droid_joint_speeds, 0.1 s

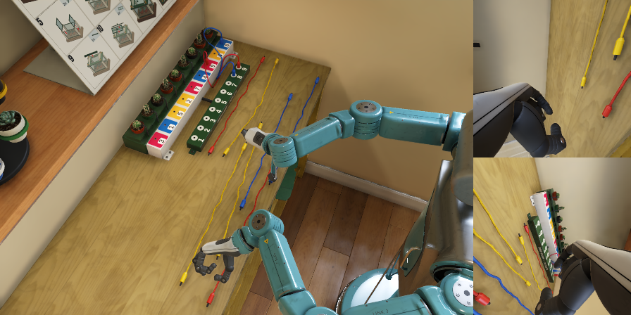R joints 92 2 -79 60 19 -102 43, 672 -134 940, 0 -65 -76, 99 -13 11, 27, tips 16 18 107, 16 76 107, 7 43 74. L joints 101 42 -96 94 34 -92 40, 628 353 940, -2 71 -71, -100 -3 0, 11, tips 17 -28 106, 18 -65 108, 7 -44 74. Torso joints 224. Base. Camera 407 686 2035, 23 -53 -81, -92 -40 0

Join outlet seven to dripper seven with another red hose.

[-0.03, 0.01, -0.01, 0.05, -0.01, -0.03, 0.03, 0.72, 0.000, 0.000, 0.000, 0.000, 0.000, 0.000, 0.000, 0.000, 0.000, -0.03, 0.02, -0.01, 0.02, -0.02, 0.01, 0.02, 0.88, 0.000, 0.000, 0.000, 0.000, 0.000, 0.000, 0.000, 0.000, 0.000, 0.000, 0.000, 0.000, 0.00]
